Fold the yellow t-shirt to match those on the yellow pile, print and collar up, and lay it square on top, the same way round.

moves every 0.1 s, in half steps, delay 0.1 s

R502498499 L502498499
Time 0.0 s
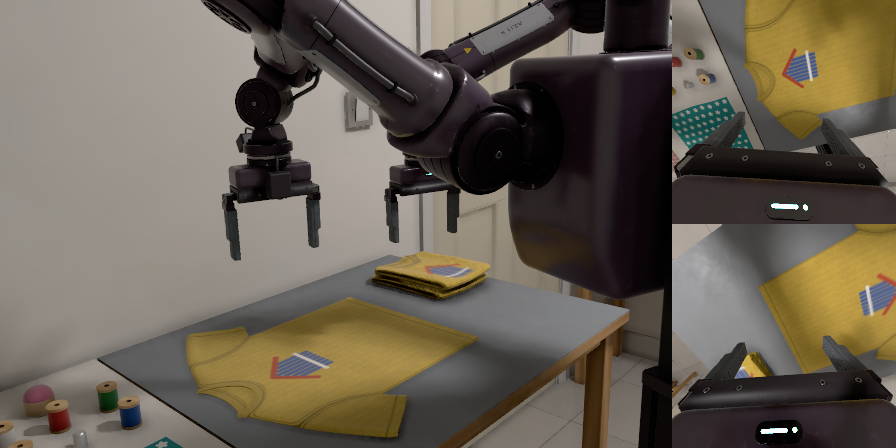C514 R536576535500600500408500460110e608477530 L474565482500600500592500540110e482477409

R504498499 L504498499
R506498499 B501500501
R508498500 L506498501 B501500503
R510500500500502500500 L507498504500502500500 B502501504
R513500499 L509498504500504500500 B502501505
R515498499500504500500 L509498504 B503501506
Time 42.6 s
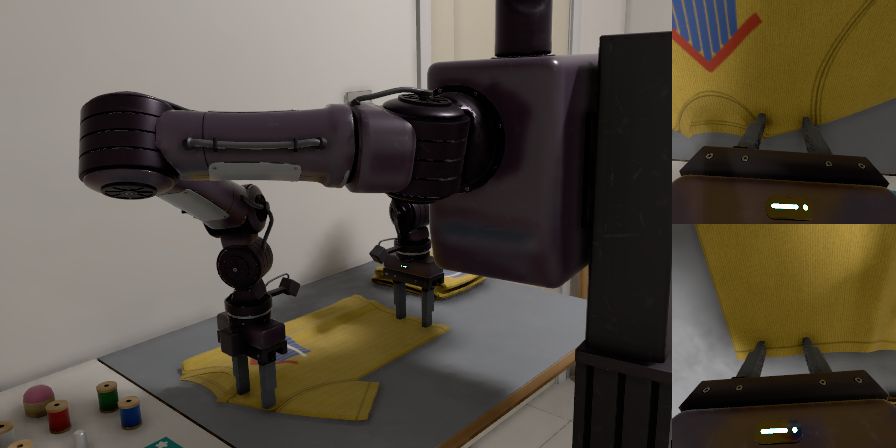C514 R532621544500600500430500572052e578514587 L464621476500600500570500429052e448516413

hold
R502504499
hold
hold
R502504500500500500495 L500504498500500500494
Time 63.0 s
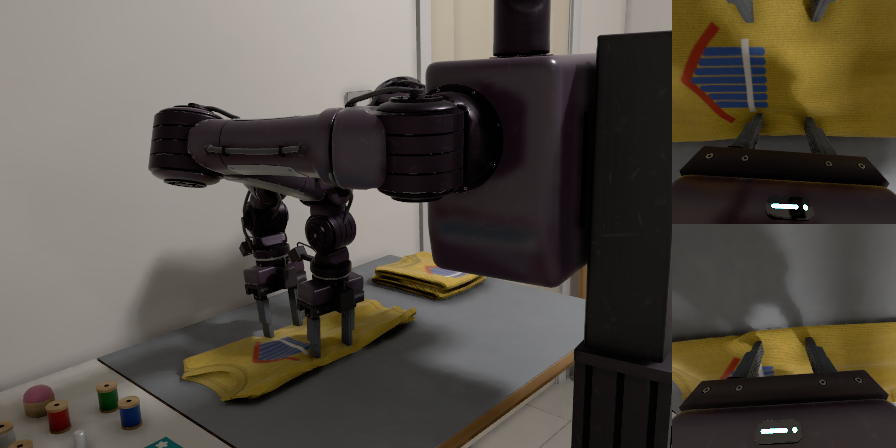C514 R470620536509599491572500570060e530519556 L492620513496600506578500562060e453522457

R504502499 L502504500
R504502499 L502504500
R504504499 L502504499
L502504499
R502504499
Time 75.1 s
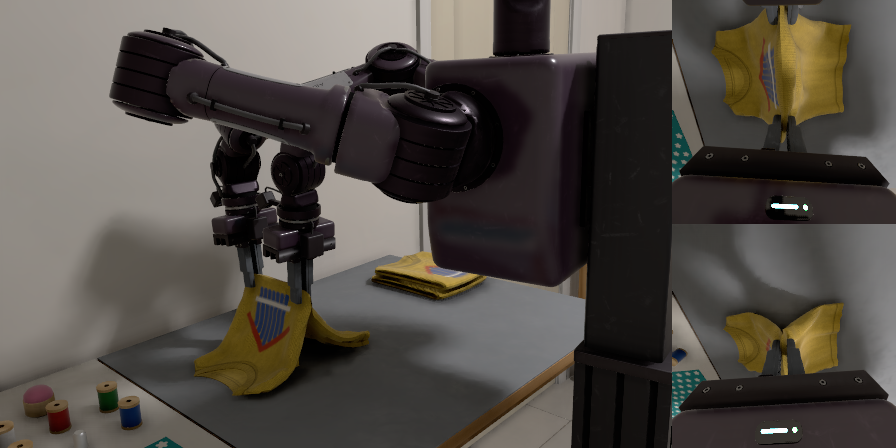C514 R459592526508599492572500569008e526503545 L481592503496600506579500561008e451499439

R507466498e502480490 L504466499
R505466497 L505466497
R504466499 L505466497
R504466499e505474487 L504466499
R506468499 L504466499e513474497
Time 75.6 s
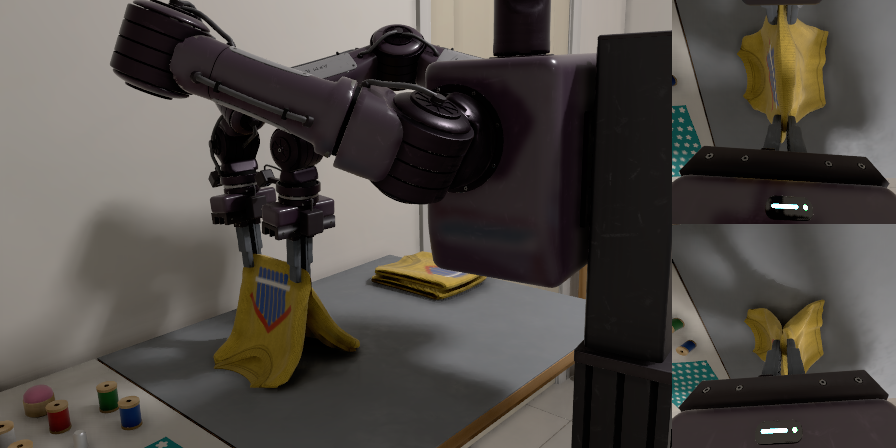C514 R460583526507599492572500569008e528496543 L481583503496600506579500561008e453492436

R506466499 L506466499e519462496
R506466499 L506468499e515470496
R504468499e503482486 L504468499
R504470499e508476485 L502470499
R506472499 L504470501
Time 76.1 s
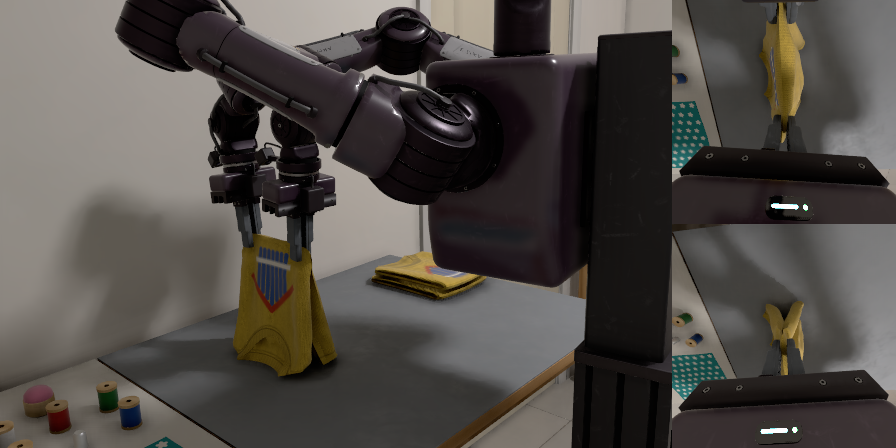C514 R460573525507599492572500569008e530489541 L482573502496600506579500561008e457484433

R508470502 L506470501e515478499
R508470502 L506472501e519472498
R508472502 L508472502e517476498
R508474500 L508474502
R508476500 L508476500
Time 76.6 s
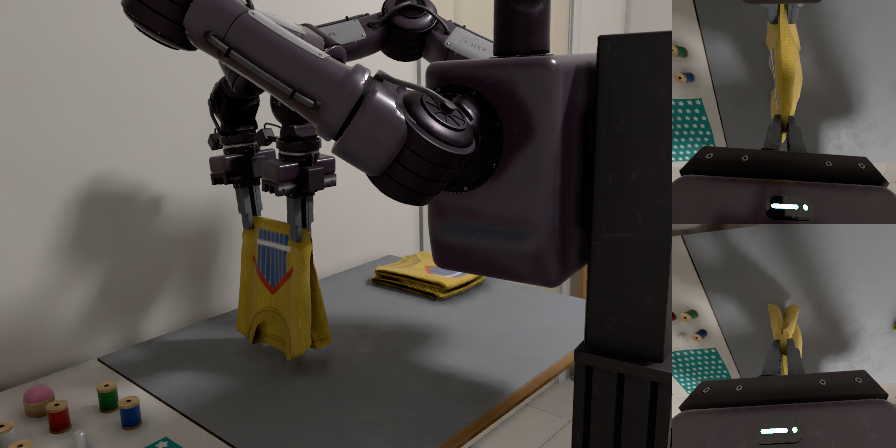C514 R461566525507599492572500569008e532484539 L483566503496600505579500561008e460478431

R508478502 L508476502
R508478502 L508476502
R508480502e507484489 L508480502e512486501
R508480502e509482490 L508482502e516480500
R510482502 L506482501e515482499
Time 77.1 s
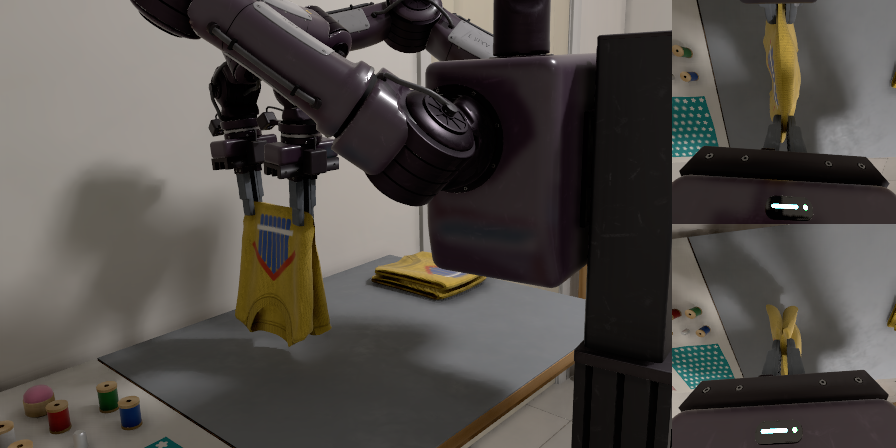C514 R462560526507599492572500569008e534480537 L484559503496600506579500561008e462475430

R508484502 L506484501e512486501
L504490501e508492502
hold
hold
hold
